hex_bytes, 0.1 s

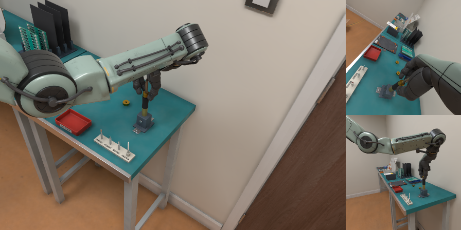R -14 550 672, 0 100 -1, -67 0 74, 23, tips 20 35 148, 31 77 149, 8 77 149, -13 48 77. Camera 702, 9 69 72, 99 -13 0

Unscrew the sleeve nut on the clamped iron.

8048047FE8068089C9CE1800800800800800800800800800800800800
